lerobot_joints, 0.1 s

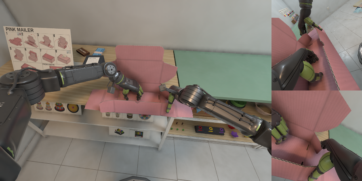R joints 53 39 -70 106 29 -69 78, 522 -109 38, 5 22 -97, 99 -12 3, 96, tips 9 -17 121, 22 105 125, 4 107 125, -13 107 122, -28 101 104. L joints 77 32 -97 74 113 -45 -52, 531 78 19, 1 -1 -100, -17 99 -1, 45, tips 14 -17 125, 21 -76 125, 4 -76 125, -12 -79 122, -28 -81 109. Torso joints 425. Base. Head 7 48. Camera 97 7 572, 66 8 -74, 12 -99 0
{"right_j1.pos": 53.4, "right_j2.pos": 38.7, "right_j3.pos": -69.9, "right_j4.pos": 106.1, "right_j5.pos": 28.9, "right_j6.pos": -69.2, "right_j7.pos": 77.8, "right_grip.pos": 100, "right_thumb_x.pos": 9.1, "right_thumb_y.pos": -16.7, "right_thumb_z.pos": 120.8, "right_index_x.pos": 21.5, "right_index_y.pos": 104.9, "right_index_z.pos": 124.5, "right_middle_x.pos": 4.0, "right_middle_y.pos": 106.5, "right_middle_z.pos": 125.3, "right_ring_x.pos": -12.7, "right_ring_y.pos": 107.0, "right_ring_z.pos": 121.6, "right_little_x.pos": -27.5, "right_little_y.pos": 101.1, "right_little_z.pos": 104.0, "left_j1.pos": 77.1, "left_j2.pos": 31.6, "left_j3.pos": -97.4, "left_j4.pos": 74.1, "left_j5.pos": 113.1, "left_j6.pos": -45.4, "left_j7.pos": -52.2, "left_grip.pos": 47, "left_thumb_x.pos": 14.0, "left_thumb_y.pos": -16.6, "left_thumb_z.pos": 124.6, "left_index_x.pos": 20.7, "left_index_y.pos": -76.3, "left_index_z.pos": 124.9, "left_middle_x.pos": 3.7, "left_middle_y.pos": -76.3, "left_middle_z.pos": 125.1, "left_ring_x.pos": -12.3, "left_ring_y.pos": -78.6, "left_ring_z.pos": 121.7, "left_little_x.pos": -27.8, "left_little_y.pos": -80.7, "left_little_z.pos": 109.2, "t1.pos": 424.9, "forward.pos": 0.0, "left.pos": 0.0, "turn_left.pos": 0.0, "pan.pos": 6.9, "tilt.pos": 48.1}

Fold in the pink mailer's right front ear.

{"right_j1.pos": 54.6, "right_j2.pos": 33.0, "right_j3.pos": -72.8, "right_j4.pos": 104.7, "right_j5.pos": 25.4, "right_j6.pos": -73.0, "right_j7.pos": 76.3, "right_grip.pos": 97, "right_thumb_x.pos": 20.1, "right_thumb_y.pos": -7.7, "right_thumb_z.pos": 124.8, "right_index_x.pos": 22.1, "right_index_y.pos": 105.4, "right_index_z.pos": 124.3, "right_middle_x.pos": 4.0, "right_middle_y.pos": 106.7, "right_middle_z.pos": 125.3, "right_ring_x.pos": -12.7, "right_ring_y.pos": 107.1, "right_ring_z.pos": 121.6, "right_little_x.pos": -28.6, "right_little_y.pos": 104.7, "right_little_z.pos": 102.5, "left_j1.pos": 75.6, "left_j2.pos": 31.2, "left_j3.pos": -97.7, "left_j4.pos": 73.0, "left_j5.pos": 113.2, "left_j6.pos": -45.2, "left_j7.pos": -53.3, "left_grip.pos": 48, "left_thumb_x.pos": 15.0, "left_thumb_y.pos": -18.7, "left_thumb_z.pos": 124.6, "left_index_x.pos": 21.7, "left_index_y.pos": -79.3, "left_index_z.pos": 125.9, "left_middle_x.pos": 4.7, "left_middle_y.pos": -80.3, "left_middle_z.pos": 126.1, "left_ring_x.pos": -12.3, "left_ring_y.pos": -78.7, "left_ring_z.pos": 121.7, "left_little_x.pos": -27.9, "left_little_y.pos": -80.7, "left_little_z.pos": 109.2, "t1.pos": 424.6, "forward.pos": 0.0, "left.pos": 0.1, "turn_left.pos": 0.0, "pan.pos": 6.9, "tilt.pos": 48.1}
